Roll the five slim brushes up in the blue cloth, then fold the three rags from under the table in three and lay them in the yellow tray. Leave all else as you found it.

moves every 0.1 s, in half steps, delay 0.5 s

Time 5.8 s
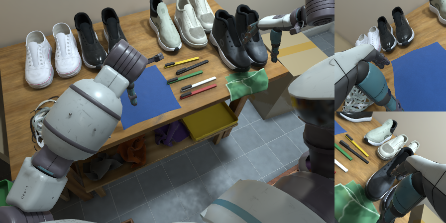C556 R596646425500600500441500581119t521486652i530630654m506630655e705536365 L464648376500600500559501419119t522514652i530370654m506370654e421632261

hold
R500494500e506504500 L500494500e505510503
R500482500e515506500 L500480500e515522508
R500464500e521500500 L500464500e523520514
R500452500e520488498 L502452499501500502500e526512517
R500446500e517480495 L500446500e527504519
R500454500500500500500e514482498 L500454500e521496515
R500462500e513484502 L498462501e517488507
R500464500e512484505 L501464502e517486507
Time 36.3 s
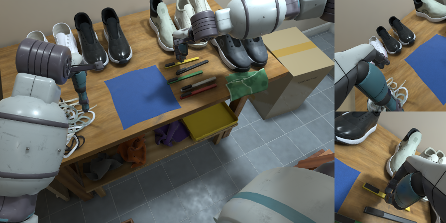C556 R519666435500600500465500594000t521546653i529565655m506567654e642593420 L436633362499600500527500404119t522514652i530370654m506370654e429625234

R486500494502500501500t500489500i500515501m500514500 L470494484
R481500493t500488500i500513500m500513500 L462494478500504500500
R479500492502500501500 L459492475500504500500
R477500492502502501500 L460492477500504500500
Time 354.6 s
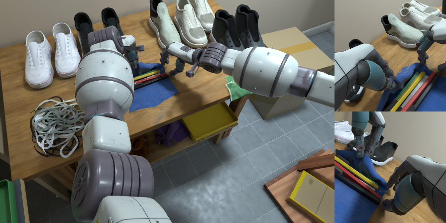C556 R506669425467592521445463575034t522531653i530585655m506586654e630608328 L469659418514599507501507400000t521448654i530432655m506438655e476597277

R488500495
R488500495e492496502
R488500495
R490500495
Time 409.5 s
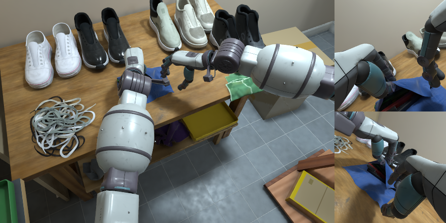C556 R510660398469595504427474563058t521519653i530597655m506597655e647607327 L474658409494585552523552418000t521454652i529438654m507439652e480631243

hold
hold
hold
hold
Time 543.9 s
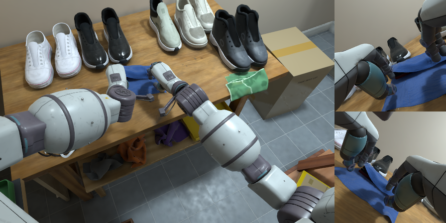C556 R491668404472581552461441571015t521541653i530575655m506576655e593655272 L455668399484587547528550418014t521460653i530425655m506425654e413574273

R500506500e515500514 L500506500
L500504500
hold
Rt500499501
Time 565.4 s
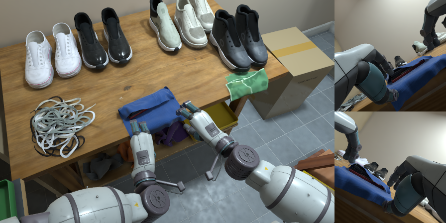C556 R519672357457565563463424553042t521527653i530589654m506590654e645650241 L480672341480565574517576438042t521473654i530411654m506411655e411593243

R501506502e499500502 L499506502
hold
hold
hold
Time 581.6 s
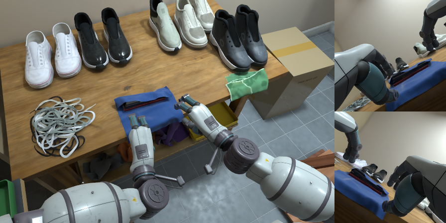C556 R518666360456565562463424553042t521527653i530589654m506590654e648650250 L479666343480564574516576438042t521473653i530411654m506411655e409590242

R498524507e490502503 L496526507
R499514502 L497514505
hold
hold
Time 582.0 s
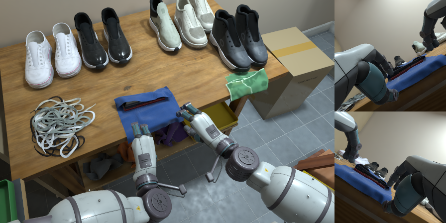C556 R519674357456564562463424553042t521527653i530589654m506590654e645650242 L481674340480564574516577438042t521473653i530411654m506411655e412595243

hold
hold
R496498501e503502510 L496500501
R492498502e506502521 L492498502
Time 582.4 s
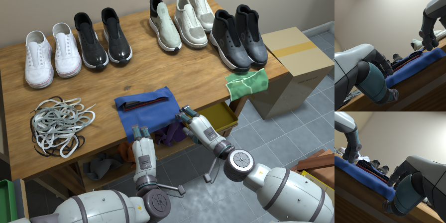C556 R518678359456564562463424553042t521527653i530589654m506590654e644650242 L480679341480564574516577438042t521473653i530411654m506411655e413596244

R487496504502500501500e504502528 L489496503502500499500
R483494505e500504529 L485496506
R484498509e496506522 L486500510
R486502510e491506513 L489502512
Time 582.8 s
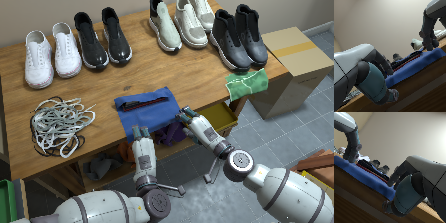C556 R518679358456565562463424553042t521527653i530589654m506590654e644650242 L480679341480564574516577438042t521473653i530411654m506411655e413596244

R490502509e490504509 L493502511
R496504507e493502506 L496504507
Re497500503
hold
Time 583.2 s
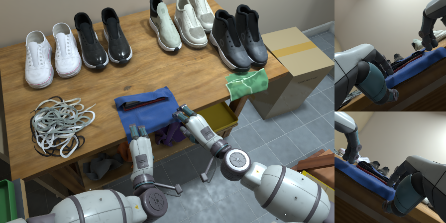C556 R515678359456563563464423552042t521527653i530589654m506590654e644651247 L477678342480564574517577438042t521473653i530411654m506411655e412595243

hold
hold
hold
R500502500 L500502500
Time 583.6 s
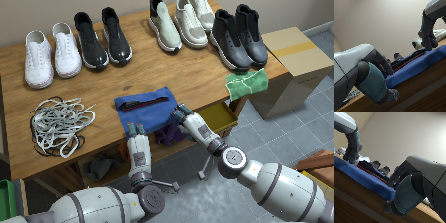C556 R514678361456564563464423552042t521527653i530589654m506590654e643652250 L476679344480564574517577438042t521473653i530411654m506411655e412595244

R500506500 L500506500
R500508500 L500508500
R500508500 L501508502
hold
L500502500
hold
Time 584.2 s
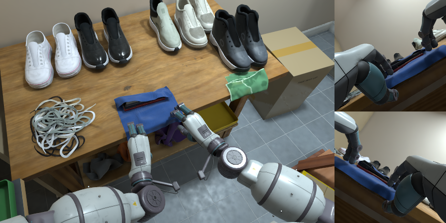C556 R514679361456564563464423552042t521527653i530589654m506590654e643651250 L476679344480564574517577438042t521473653i530411654m506411655e412595244

hold
hold
hold
R497500505 L497500503
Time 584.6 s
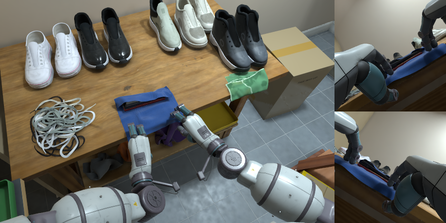C556 R514680361456564563464423552042t521527653i530589654m506590654e643652250 L476680344480564574517577438042t521473653i530411654m506411655e413596244

R496500507 L496500507
R497500509 L497500509e499496511
R496500507 L497500509
R496500507 L496500507
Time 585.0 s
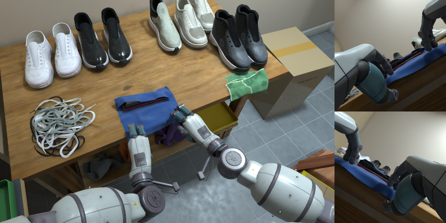C556 R514680361456564563464423552042t521527653i530589654m506590654e643652250 L476680344480564574517577438042t521473653i530411654m506411655e413596244

R496498507 L496500507
R497500505
hold
hold
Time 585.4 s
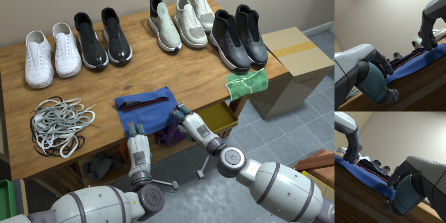C556 R513680363456564563464423552042t521527653i530589654m506590654e642652251 L476680346480564574517577438042t521473653i530411654m506411655e412595246

hold
hold
hold
hold
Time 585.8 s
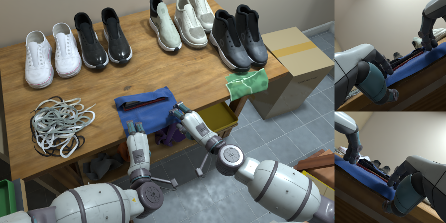C556 R513680364456564563464423552042t521527653i530589654m506590654e641652252 L475680347480564574517577438042t521473653i530411654m506411655e413595246

hold
hold
hold
R503498495 L503498495
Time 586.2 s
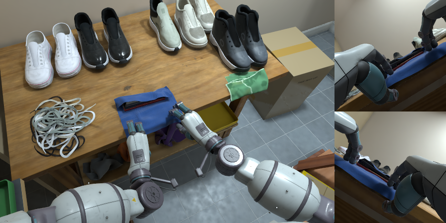C556 R513680364456564563464423552042t521527653i530589654m506590654e641652252 L475680347480564574517577438042t521473653i530411654m506411655e413595246

R505498490 L505498490
R507498488 L506498486
R505498488 L505498488
L502500493
R501500498
hold
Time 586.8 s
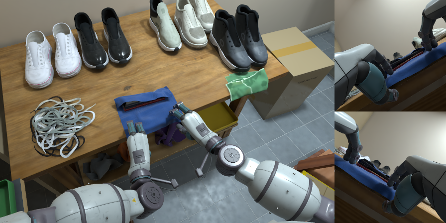C556 R513680363456564563464423552042t521527653i530589654m506590654e641652252 L475680346480564574517577438042t521473653i530411654m506411655e412595246

hold
R500504500 L500502500
R500506500 L500504500
R500506500 L500506500
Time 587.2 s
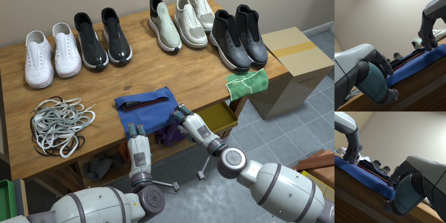C556 R514679361456564563464423552042t521527653i530589654m506590654e643652250 L476680344480564574517577438042t521473653i530411654m506411655e412596244

R500506500
L500504500
hold
hold
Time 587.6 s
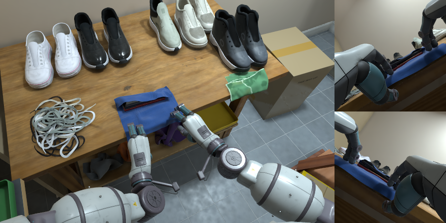C556 R514680361456564563464423552042t521527653i530589654m506590654e643652250 L476681344480564574517577438042t521473653i530411654m506411655e412596244

Rm500499500
Lm500502500
R499502502i500499500 L501502502
R497502505i500499501m500498500 L497502505
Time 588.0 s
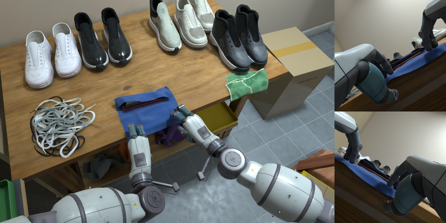C556 R514680361456563563464423552042t521527653i530589654m506590654e643652250 L476681344480564575517577439043t521473653i530410654m506410655e413596244

R496502507 L497502509500502500500i499501501
R495502510 L495502510
R495502512 L495502510e501496510
R495502512 L495502510i500502500
R495502510m501499500 L495502510
Li501502499
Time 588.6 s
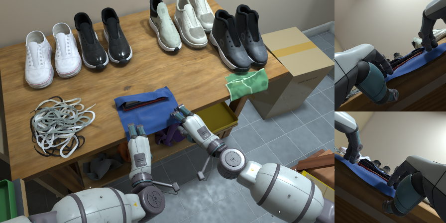C556 R514680362456563563464423552042t521527653i530590655m506590654e642652251 L476681345480563575516577439043t521473653i530410654m506410655e413596245

R499502502i501499499
Lm501501499
hold
Rm499499500
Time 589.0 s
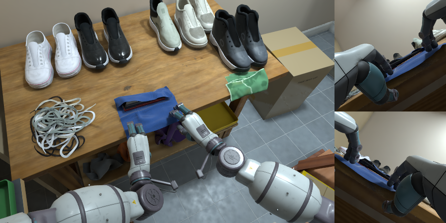C556 R513680363456563563464423552042t521527653i530590655m506589654e642652252 L475681346481563575516578439042t521473653i529410655m506411655e413595246

Lm500501500
Rt500503500i499497500m499496500 Lt500496500i500504500m499503500
R500500500t500504500i499496500m500495500 L500500500t500495500i500505500m499504501
R500498500m500495500 L499500498t500495500i500505500
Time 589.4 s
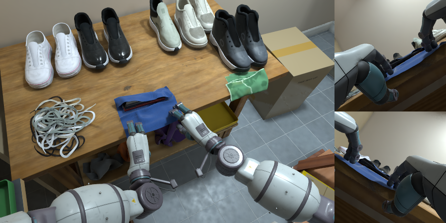C556 R513680364456563563464423552042t521527653i531589654m506590654e641652252 L475681347481563575516578439042t521473653i530411655m507411654e413595246

R500498500t500503500i500495500m500494499 L499500498t500496500i500506500m500505500
R500498500t500503500i500495500m500495499 L499498498t500498499i500503499m500502499
R500498500t499500500i500499500m500498499 Lt500494499i500507499m500504499
R500498500t500505499i500496499m500497499 L499500498t500499500i500503499
Rt500501500i500497500m500497500 Lt500498499i500504499
Rt500502500i500497500m500499500 Lt500493498i499508498m500504499
